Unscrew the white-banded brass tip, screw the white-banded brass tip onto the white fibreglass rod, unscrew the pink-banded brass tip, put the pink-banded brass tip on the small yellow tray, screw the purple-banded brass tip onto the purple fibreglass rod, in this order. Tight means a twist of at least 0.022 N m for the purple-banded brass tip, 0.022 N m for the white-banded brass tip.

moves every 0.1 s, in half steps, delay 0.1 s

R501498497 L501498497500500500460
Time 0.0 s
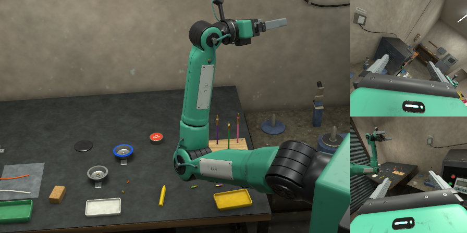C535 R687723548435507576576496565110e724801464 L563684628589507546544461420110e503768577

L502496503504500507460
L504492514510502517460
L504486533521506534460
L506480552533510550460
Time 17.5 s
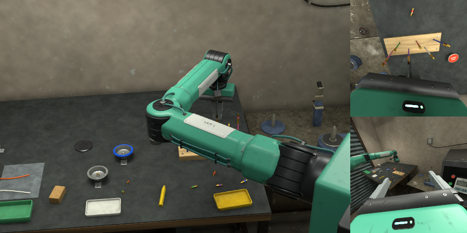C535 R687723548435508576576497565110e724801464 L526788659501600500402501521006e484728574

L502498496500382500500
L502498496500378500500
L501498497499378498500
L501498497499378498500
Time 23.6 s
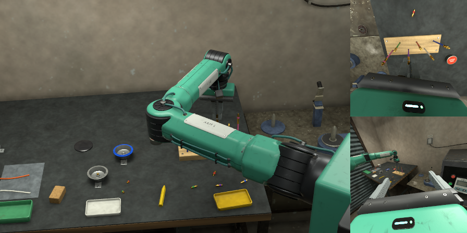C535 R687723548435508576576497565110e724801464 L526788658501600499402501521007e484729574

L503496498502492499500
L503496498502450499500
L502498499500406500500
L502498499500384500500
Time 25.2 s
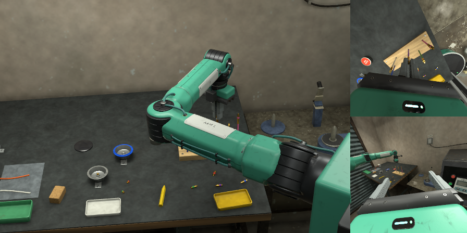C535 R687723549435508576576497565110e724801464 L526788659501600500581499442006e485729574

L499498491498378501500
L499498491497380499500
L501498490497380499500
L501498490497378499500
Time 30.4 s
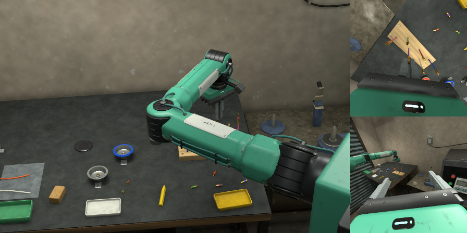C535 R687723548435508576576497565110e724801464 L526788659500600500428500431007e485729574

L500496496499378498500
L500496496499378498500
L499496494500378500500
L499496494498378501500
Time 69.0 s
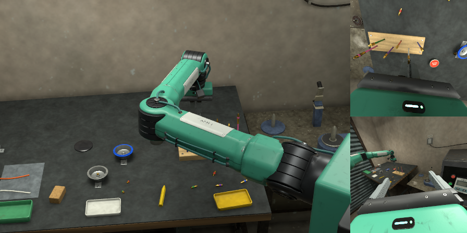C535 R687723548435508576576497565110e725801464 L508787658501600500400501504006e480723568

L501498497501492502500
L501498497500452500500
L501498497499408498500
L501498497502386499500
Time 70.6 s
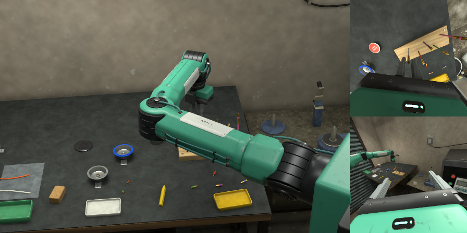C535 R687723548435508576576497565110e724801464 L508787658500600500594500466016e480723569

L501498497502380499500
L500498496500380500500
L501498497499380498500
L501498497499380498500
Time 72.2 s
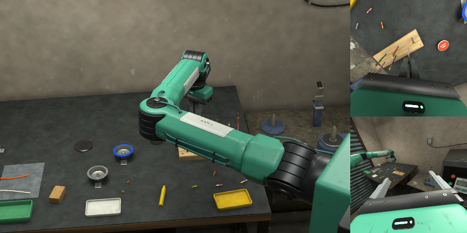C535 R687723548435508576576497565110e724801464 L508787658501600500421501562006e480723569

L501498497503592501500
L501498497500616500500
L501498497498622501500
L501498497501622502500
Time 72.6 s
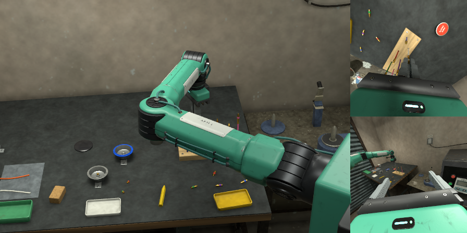C535 R687723548435508576576497565110e724801464 L508787658501600500465500594006e480723568

L500498496501622502500
L500498496500622500500
L500498496500620500500
L501498497501620502500
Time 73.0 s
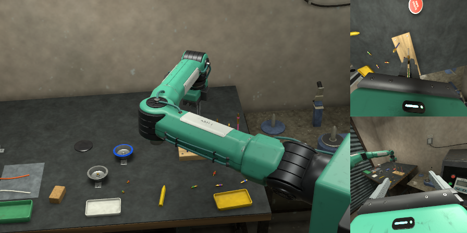C535 R687723548435508576576497565110e724801464 L508787658501600500550500586006e480723568

L500498496501620502500
L500498496500622500500
L500498496500622500500
L500498496501622502500
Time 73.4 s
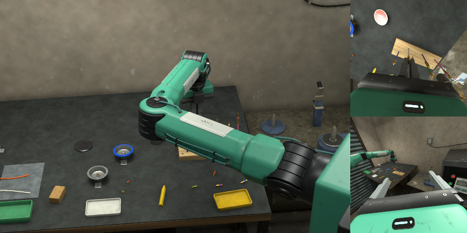C535 R687723548435508576576497565110e724801464 L508787658501600500598499517006e480722568

L500498496501620502500
L500498496501620502500
L500498496501622502500
L500498496501622502500
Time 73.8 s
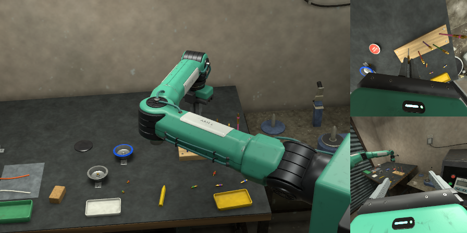C535 R687723548435508576576497565110e724801464 L508787658501600500577500436006e479722568

L500498496500622500500
L500498496500622500500
L500498496501622502500
L500498496501620502500
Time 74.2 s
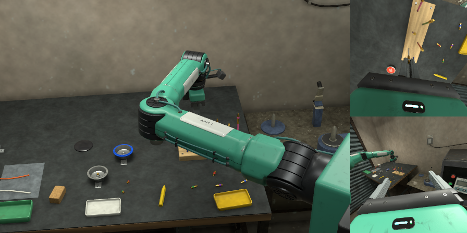C535 R687723548435508576576497565110e724801464 L508787658501600500499500400006e479722568

L501498497501620502500
L501498497501620502500
L501498497501622502500
L501498497501622502500
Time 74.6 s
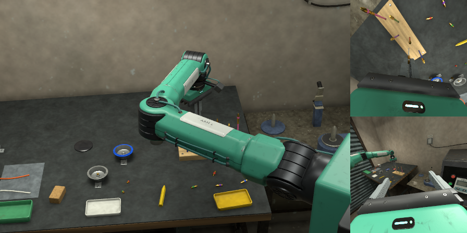C535 R687723548435508576576497565110e724801464 L508787658501600500423501436006e479722568

L500498496500614500500
L500498496500572500500
L500498496500528500500
hold
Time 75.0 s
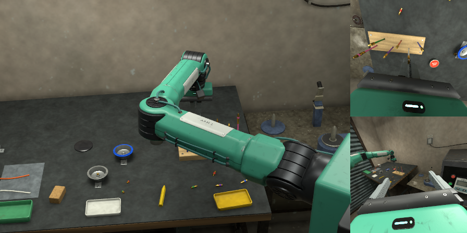C535 R687723548435508576576497565110e724801464 L508787658501600500400501507006e479722568

hold
L501498497500452500510
L501498497500402500500
L501498497500380500500
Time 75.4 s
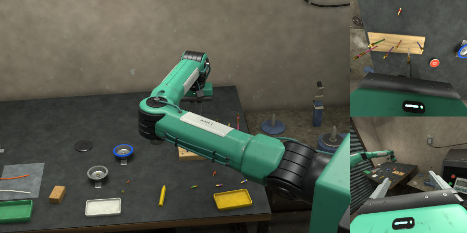C535 R687723548435508576576497565110e724801464 L508787658501600500400501496017e479722568

L501496497500378500500
L501496497499378498500
L500496496499380498500
L500498496500380500500
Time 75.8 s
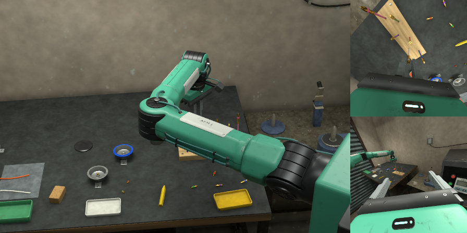C535 R687723548435508576576497565110e724801464 L508787658501600500439500421016e480723568

L501498497500378500500
L501496497502378499500
L501496497502380499500
L501496497500380500500
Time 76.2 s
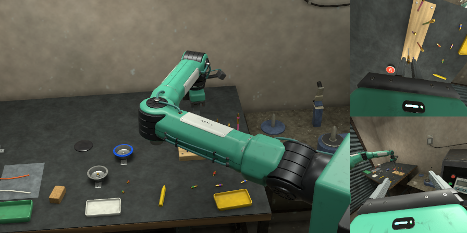C535 R687723548435508576576497565110e724801464 L508787658501600500522500402016e480723568

L501498497499378498500
L501498497500378500500
L501496497500378500500
L501496497500380500500
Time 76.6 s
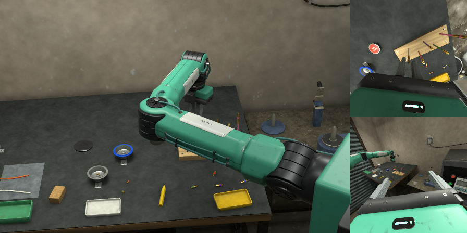C535 R687723548435508576576497565110e724801464 L508788658501600500589499454016e480723568

L501496497500378500500
L500498496500378500500
L500498496500380500500
L501496497500380500500
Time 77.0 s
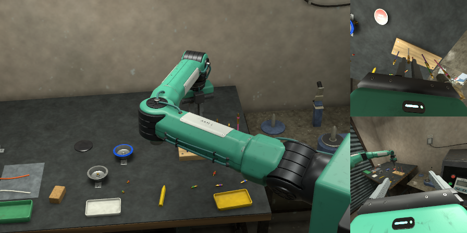C535 R687723548435508576576497565110e724801464 L508787658501600500592499539016e480723569

L501496497500378500500
L501498497500378500500
L500498496500378500500
L501498497500378500500
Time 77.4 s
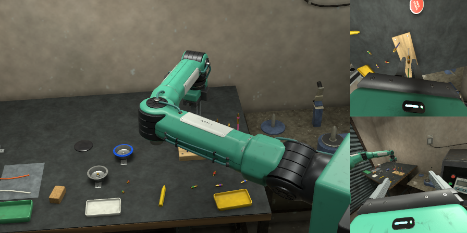C535 R687723548435508576576497565110e724801464 L508787658501600500529500596016e480723569

L501496497500380500500
L501498497502380499500
L500498496502386499483
L500496496499426498500
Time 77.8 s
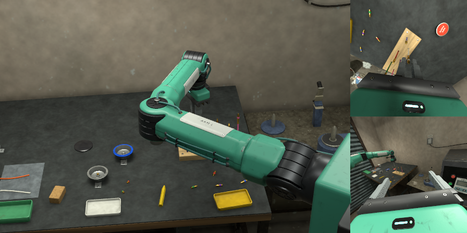C535 R687723548435508576576497565110e724801464 L508787658500600500445500584016e480723568

hold
L501496497500496500500
L501496497501508502500
L501496497501548502500
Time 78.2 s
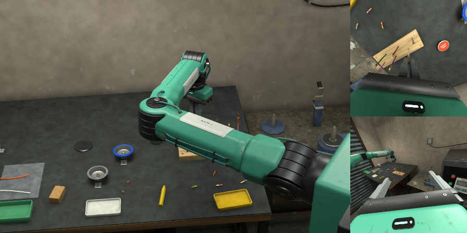C535 R687723548435508576576497565110e724801464 L508787658501600500421501561007e480723568

L501496497500594500500
L501498497500618500500
L501498497502620499500
L502498496502620499500
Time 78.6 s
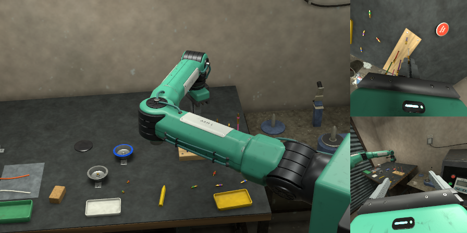C535 R687723548435508576576497565110e724801464 L507787658501600500466501594006e480723569

L502498496501622502500
L502498496501622502500
L502498496500620500500
L501498495500620500500
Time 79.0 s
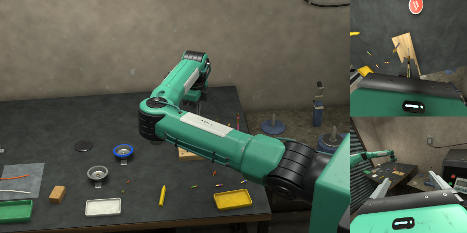C535 R687723548435508576576497565110e724801464 L507787658500600500550500587006e480723569

L501498495500622500500
L501498495500622500500
L501498495500620500500
L501498495500620500500
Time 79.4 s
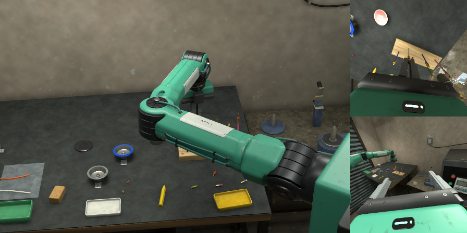C535 R687723548435508576576497565110e724801464 L508787658501600500599500517006e480723569

L500498496500622500500
L500498496500622500500
L500498496500622500500
L500498496501620502500
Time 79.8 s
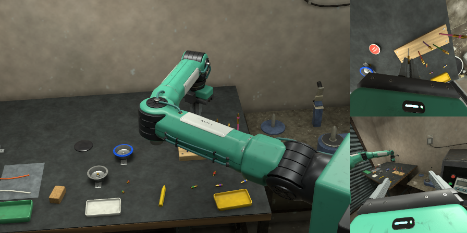C535 R687723548435508576576497565110e724801464 L508787658501600500576499435006e480723569

L500498496501620502500
L500498496500622500500
L500498496500622500500
L500498496501622502500
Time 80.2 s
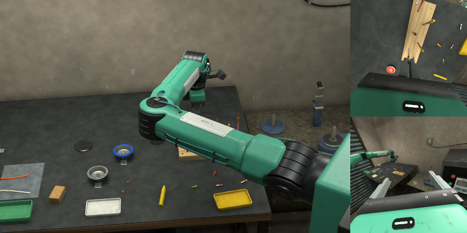C535 R687723548435508576576497565110e724801464 L508787658501600500488500401006e480722568

L500498496501622502500
L498498497501620502500
L499498498501620502500
L499498498501620502500
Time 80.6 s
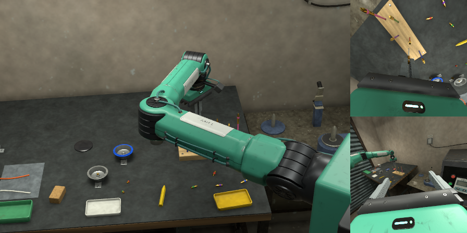C535 R687723548435507576576497565110e724801464 L508787658501600500423501437006e479722568

L501498497499614503500
L501498497501574502500
hold
L501498497500504500500
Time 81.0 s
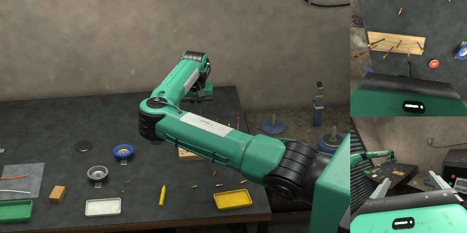C535 R687723548435508576576497565110e724801464 L508787658501600500400501505006e480723568

hold
hold
L501498497500452500510
L501498497500402500500
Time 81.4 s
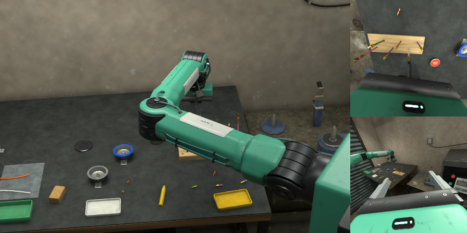C535 R687723548435507576576497565110e724801464 L508787658501600500400501507006e480723568

L501498497500380500500
L501496497500380500500
L500496496502380499500
L500496496502378499500
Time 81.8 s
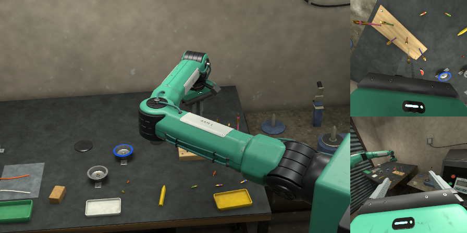C535 R687723548435508576576497565110e724801464 L508788658500600500423500436016e480723569

L500496496500378500500
L501498497499380498500
L502498499499380498500
L501496497500380500500
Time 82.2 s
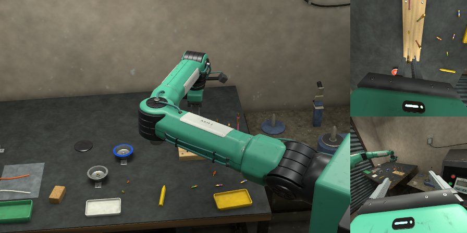C535 R687723548435508576576497565110e724801464 L508788658501600500511500401016e480723569

L501496497500378500500
L500496496500378500500
L500498496500380500500
L501498497500380500500
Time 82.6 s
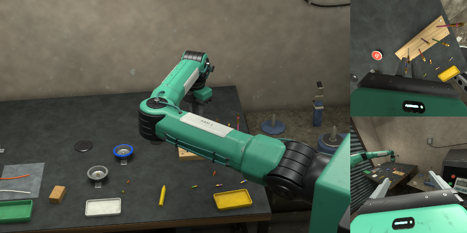C535 R687723548435508576576497565110e724801464 L508787658501600500583499445016e480723569

L501498497500378500500
L501498497500378500500
L500496496500380500500
L500496496500380500500
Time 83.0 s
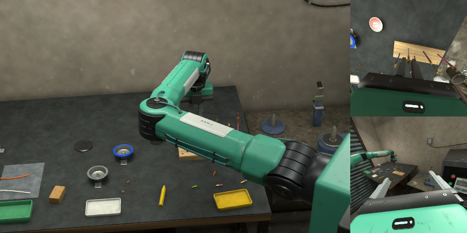C535 R687723548435508576576497565110e724801464 L508788658501600500598499518016e480723569

L500496496500378500500
L501498497500378500500
L501498497500378500500
L501498497500378500500
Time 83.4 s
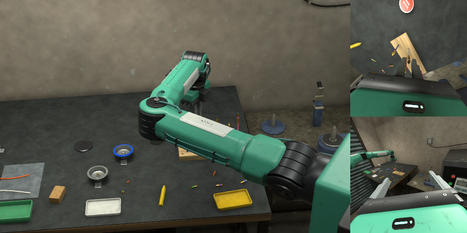C535 R687723548435508576576497565110e724801464 L508787658501600500549500587016e480723568

L500498496500380500500
L500498496499380498500
L501496497499378498500
L501496497500386500484
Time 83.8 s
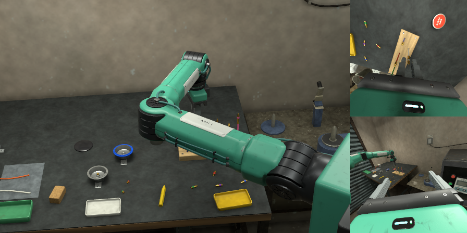C535 R687723548435508576576497565110e724801464 L507788658501600500465500594016e480723568

L501498497500428500500
L500498496500472500500
hold
L500498496500508500500
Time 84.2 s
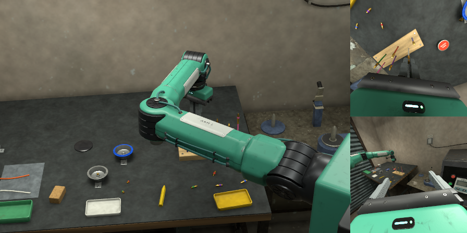C535 R687723548435507576576497565110e724801464 L508788658501600500421501562006e480723569

L500498496500550500500
L501498497500594500500
L501498497501616502500
L501498497501620502500
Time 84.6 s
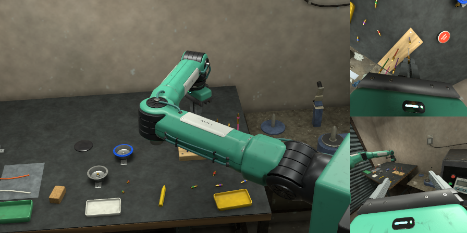C535 R687723548435508576576497565110e724801464 L508788658501600500446501584006e480723569

L500498496500620500500
L500498496500620500500
L500498496501622502500
L500498496501622502500
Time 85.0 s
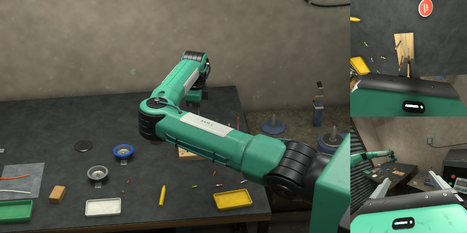C535 R687723548435508576576497565110e724801464 L508788658501600500530500596006e480723569

L501498497500622500500
L501498497500622500500
L501498497500620500500
L500498496503620501500
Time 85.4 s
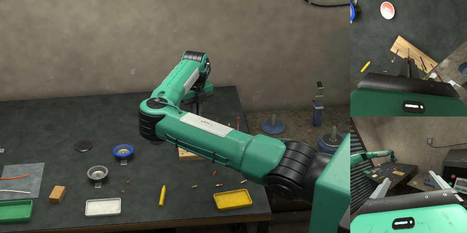C535 R687723548435508576576497565110e724801464 L508788658501600500593500538006e480723569

L500498496503620501500
L500498496501622502500
L501498497498622501500
L501498497500622500500
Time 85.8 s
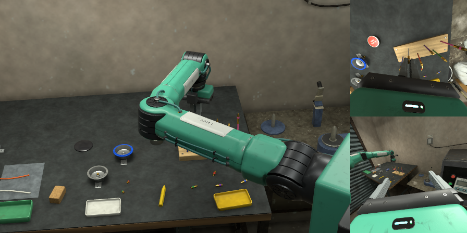C535 R687723548435507576576497565110e724801464 L508788658501600501589500454006e479722568

L501498497500620500500
L500498496501620502500
L500498496501622502500
L500498496500622500500
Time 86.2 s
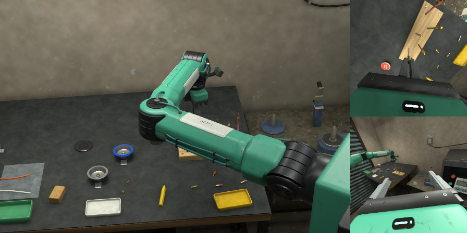C535 R687723548435508576576497565110e724801464 L508788658501600500521500402006e480723569

L500498496500622500500
L500498496500620500500
L500498496501620502500
L501498497501622502500
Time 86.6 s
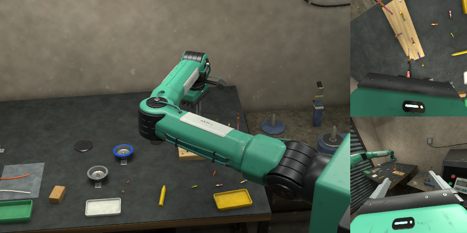C535 R687723548435508576576497565110e724801464 L508788658501600500430501428006e480723568

L501498497500622500500
L500498496500612500500
L500498496500572500500
hold
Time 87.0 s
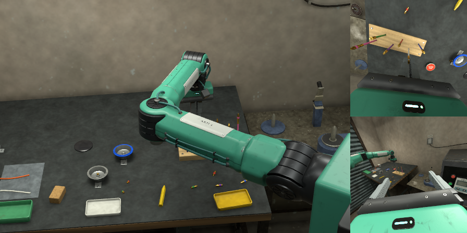C535 R687723548435508576576497565110e724801464 L508788658501600500400501495006e480723569

L500498496500504500500
hold
hold
L500498496500452500510
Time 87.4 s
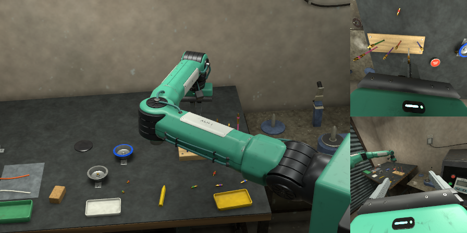C535 R687723548435508576576497565110e724801464 L508788658501600500400501507006e480723568

L500498496500404500500
L501498497500380500500
L501496497500378500500
L501496497500378500500
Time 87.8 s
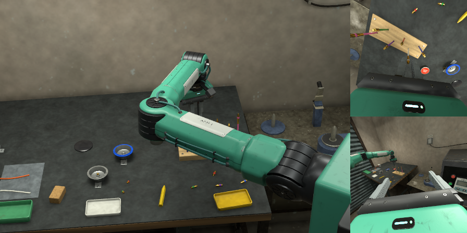C535 R687723548435508576576497565110e724801464 L507788658500600500411500454016e480723568

L501496497502380499500
L502498496501380497500
L500496496499378498500
L501498497500378500500
